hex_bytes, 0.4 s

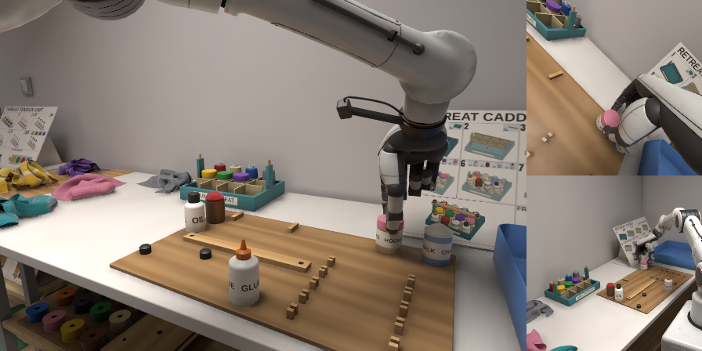R 238 220 586, 0 100 0, 26 0 96, 23, tips 21 35 176, 22 96 178, 9 62 101, -14 57 90, -30 56 81. Base. Camera 298, 0 23 97, 100 1 0

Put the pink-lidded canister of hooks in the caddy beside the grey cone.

9909425EE7FE8047B2F0C8008008008057E87FC8028027B67FC80D7B07FB80C7CB800800800
